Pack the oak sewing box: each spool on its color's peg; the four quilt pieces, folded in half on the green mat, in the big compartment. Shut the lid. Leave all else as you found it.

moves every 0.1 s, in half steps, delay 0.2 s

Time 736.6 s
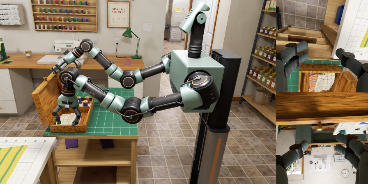C523 R380597560420560494508500400049t500466645i512533646m488532647e488613567 L418635475486599499402486484050t500534645i512467646m488467646e497614469

R488512501
R482516503
R480518503
R478520503
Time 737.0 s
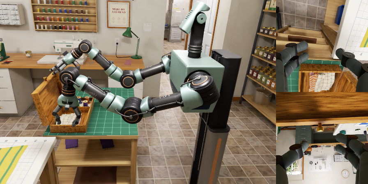C523 R378599560421560494508500400049t500466645i512533646m488532647e488612568 L418635475486599499402486484050t500534645i512467646m488467646e497614469

R480520503
R482516503
R486514503
R490508501
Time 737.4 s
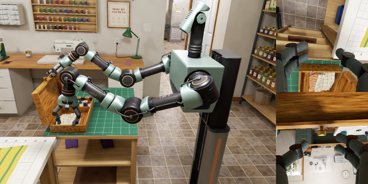C523 R373604561421560494508500400049t500466645i512533646m488532647e487611568 L418635475486599499402486484050t500534645i512467646m488467646e497614469

R494504502
R498500500
hold
hold
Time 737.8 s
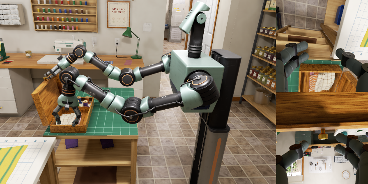C523 R369606561420560494508500400049t500466645i512533646m488532647e486609569 L418635475486599499402486484050t500534645i512467646m488467646e497614469

hold
hold
hold
R504496498
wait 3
Rt500505500i500495500m500495500
R502498498
R500500498500500498500t500505500i500495500m500495500
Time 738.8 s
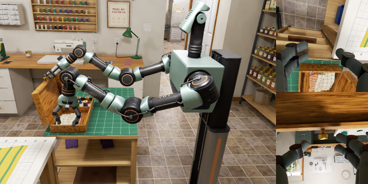C523 R369606561420560494508500400049t500466645i512533646m488532647e486609569 L418635475486599499402486484050t500534645i512467646m488467646e497614469

R496502500500500496500t500504500i500495500m500496500
R494504500500500494500i500498500
R494504500500500494500t500502500i500498500m500498500
R494502498500500494500t500504499i500497499m500497499
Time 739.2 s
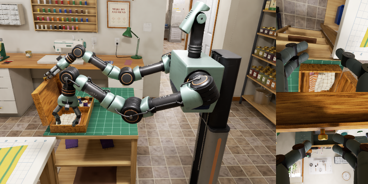C523 R368607561422562494508500400037t500472645i512527646m488527647e486608569 L418635475486599499402486484050t500534645i512467646m488467646e497614469

R494504498500500494500t500501500i500499500m500499500
R494504498500500494500
R494504500500500494500
R494502500500500494500
